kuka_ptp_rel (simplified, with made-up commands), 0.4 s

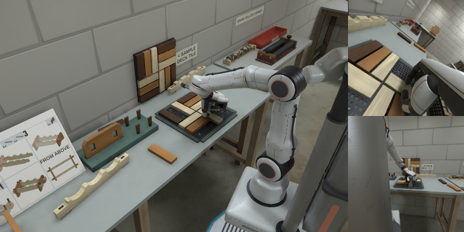R joints 17 0 120 -63 77 85, 440 -258 872, 0 0 -100, -26 -97 0, 8, tips 24 45 153, 25 86 154, 9 61 105, -14 57 94, -30 55 85. Torso joints 356. Base. Camera 37 882 1787, 38 -70 -61, -88 -48 -1

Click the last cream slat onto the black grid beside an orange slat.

PTP_REL {A1 -0.01, A2 0.80, A3 0.49, A4 0.01, A5 -1.18, A6 1.37}
GRIP(8.4)
SET_thumb({thumb_x 0.4, thumb_y 2.8, thumb_z 0.1})
SET_index({index_x 0.1, index_y -1.3, index_z -0.9})
SET_middle({middle_x 0.1, middle_y 0.4, middle_z -2.7})
SET_ring({ring_x 0.1, ring_y 0.1, ring_z -2.4})
SET_little({little_x -0.2, little_y 0.5, little_z -1.5})
